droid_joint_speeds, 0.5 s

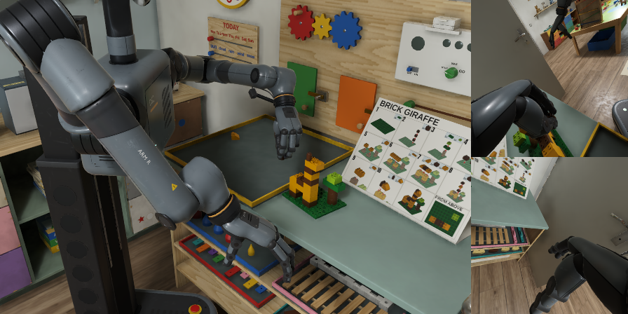R joints 1 147 -42 144 -17 -12 145, 395 -315 871, 0 0 -100, 100 0 0, 96, tips 17 -13 122, 29 106 123, 6 107 125, -18 107 121. L joints 13 72 -15 135 94 -62 -16, 432 156 879, -8 -11 -99, -39 92 -7, 6, tips 16 -34 123, 24 -55 125, 6 -57 124, -14 -43 56. Torso joints 565. Base. Camera 438 -987 1464, -11 88 -47, 99 12 -1

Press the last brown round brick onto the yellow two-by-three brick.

[0.00, 0.00, 0.00, 0.00, 0.00, 0.00, 0.00, 0.00, 0.000, 0.000, 0.000, 0.000, 0.000, 0.000, 0.000, 0.000, 0.000, 0.000, 0.000, 0.000, 0.30, -0.03, -0.16, -0.09, -0.69, 0.03, 1.27, 1.00, 0.000, -0.006, -0.002, 0.000, 0.002, 0.000, 0.000, 0.002, 0.000, 0.000, 0.000, 0.000, 0.000, 0.000, 0.000, 0.000]
